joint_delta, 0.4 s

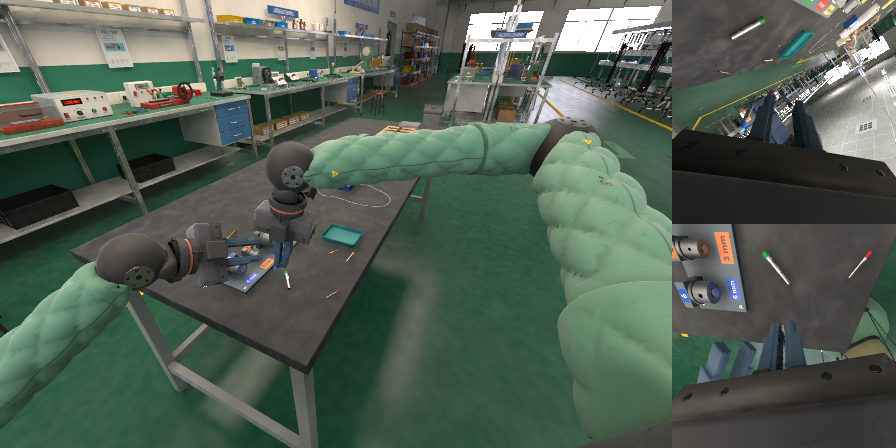R joints 102 49 -96 127 -84 78 113, 610 -108 115, 6 17 -98, -56 -81 -17, 5. L joints 47 35 -46 130 64 -54 134, 636 -58 137, 31 -87 -37, 69 -6 72, 23. Torso joints 512. Camera 144 -36 493, 78 -33 -53, -39 -92 0

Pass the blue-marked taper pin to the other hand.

R446494531387599452336495 L501500501501500499501500 T499
